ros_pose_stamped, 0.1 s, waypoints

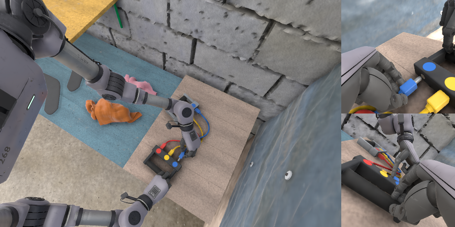R 372 -23 34, 23 38 -90, 47 77 44, 10, tips 15 37 124, 22 61 126, 5 63 125, -11 40 62, -27 38 57. L 457 105 23, -19 -32 -93, -71 70 -9, 12, tips 14 -31 125, 22 -61 126, 5 -56 125, -11 -40 62, -27 -38 56. Base. Camera 433 -95 917, -7 40 -91, 99 14 -2
right_pose: {position: {x: 0.3725, y: -0.0233, z: 0.0342}, orientation: {x: 0.263, y: 0.938, z: 0.218, w: 0.061}}
right_gripper: {position: 0.0097}
right_thumb: {thumb_x: 0.0154, thumb_y: 0.0373, thumb_z: 0.1236}
right_index: {index_x: 0.0217, index_y: 0.0607, index_z: 0.1255}
right_middle: {middle_x: 0.0050, middle_y: 0.0633, middle_z: 0.1253}
right_ring: {ring_x: -0.0114, ring_y: 0.0402, ring_z: 0.0624}
right_little: {little_x: -0.0273, little_y: 0.0384, little_z: 0.0566}
left_pose: {position: {x: 0.4571, y: 0.1045, z: 0.0232}, orientation: {x: 0.371, y: -0.909, z: 0.113, w: 0.153}}
left_gripper: {position: 0.0120}
left_thumb: {thumb_x: 0.0135, thumb_y: -0.0314, thumb_z: 0.1249}
left_index: {index_x: 0.0216, index_y: -0.0608, index_z: 0.1263}
left_middle: {middle_x: 0.0050, middle_y: -0.0560, middle_z: 0.1247}
left_ring: {ring_x: -0.0114, ring_y: -0.0405, ring_z: 0.0615}
left_little: {little_x: -0.0272, little_y: -0.0380, little_z: 0.0561}
base: {forward: 0.0000, left: 0.0000, turn_left: 0.000}

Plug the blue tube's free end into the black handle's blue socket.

right_pose: {position: {x: 0.3704, y: -0.0241, z: 0.0241}, orientation: {x: 0.262, y: 0.941, z: 0.209, w: 0.058}}
right_gripper: {position: 0.0000}
right_thumb: {thumb_x: 0.0155, thumb_y: 0.0413, thumb_z: 0.1224}
right_index: {index_x: 0.0215, index_y: 0.0561, index_z: 0.1245}
right_middle: {middle_x: 0.0050, middle_y: 0.0577, middle_z: 0.1237}
right_ring: {ring_x: -0.0114, ring_y: 0.0402, ring_z: 0.0623}
right_little: {little_x: -0.0270, little_y: 0.0385, little_z: 0.0566}
left_pose: {position: {x: 0.4554, y: 0.0961, z: 0.0249}, orientation: {x: 0.355, y: -0.917, z: 0.106, w: 0.150}}
left_gripper: {position: 0.0000}
left_thumb: {thumb_x: 0.0165, thumb_y: -0.0500, thumb_z: 0.1189}
left_index: {index_x: 0.0207, index_y: -0.0491, index_z: 0.1223}
left_middle: {middle_x: 0.0050, middle_y: -0.0504, middle_z: 0.1217}
left_ring: {ring_x: -0.0114, ring_y: -0.0415, ring_z: 0.0586}
left_little: {little_x: -0.0272, little_y: -0.0389, little_z: 0.0541}
